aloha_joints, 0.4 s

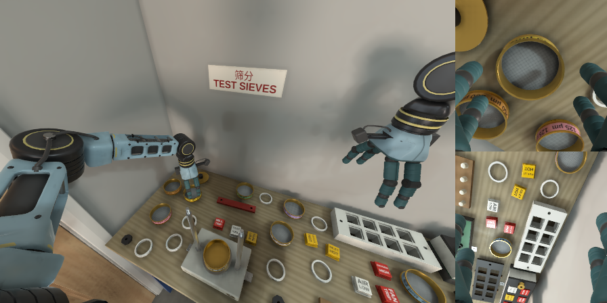R joints 118 52 -94 96 109 -106 37, 463 -241 333, 0 0 -100, 99 17 -1, 112, tips 19 -66 131, 19 66 131, -19 66 131, -19 -66 131. L joints 103 47 -124 86 101 -67 72, 522 288 71, 0 1 -100, -79 -61 0, 86, tips 18 51 131, 19 -51 132, -19 -51 131, -19 51 132. Torso joints 688. Base. Camera 138 22 601, 77 20 -61, 25 -97 0
[1.802, 0.825, -2.162, 1.508, 1.762, -1.173, 1.250, 0.77, 0.018, 0.051, 0.131, 0.019, -0.051, 0.132, -0.019, -0.051, 0.131, -0.019, 0.051, 0.132, 2.055, 0.900, -1.643, 1.679, 1.908, -1.845, 0.645, 1.00, 0.019, -0.066, 0.131, 0.019, 0.066, 0.131, -0.019, 0.066, 0.131, -0.019, -0.066, 0.131, 0.688, 0.000, 0.000, 0.000]

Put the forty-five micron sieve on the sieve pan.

[1.748, 0.819, -2.164, 1.481, 1.749, -1.125, 1.237, 0.77, 0.018, 0.051, 0.131, 0.019, -0.052, 0.131, -0.019, -0.051, 0.131, -0.019, 0.051, 0.131, 2.055, 0.899, -1.643, 1.678, 1.908, -1.845, 0.645, 1.00, 0.019, -0.066, 0.131, 0.019, 0.066, 0.131, -0.019, 0.066, 0.131, -0.019, -0.066, 0.131, 0.688, 0.000, 0.000, 0.000]
